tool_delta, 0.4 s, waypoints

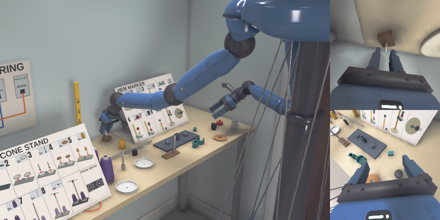R 269 704 1813, -78 62 -3, -3 0 100, 94. L -301 768 1709, -37 87 34, -68 0 -73, 28. Base. Camera 822, 0 36 93, 100 -1 0

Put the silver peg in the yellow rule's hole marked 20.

R500500501 L501500500501501499474
